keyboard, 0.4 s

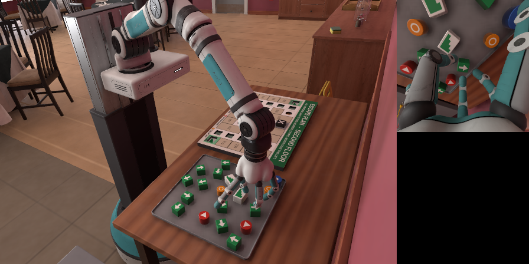R 111 624 583, 0 100 1, 64 1 -77, 44, tips 0 -30 147, 112 -37 129, 18 25 146, -18 24 147, -113 -37 129. Base. Camera 689, -5 55 83, 100 9 0

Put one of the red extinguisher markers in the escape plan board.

> a29 f11 s66 e2 x1
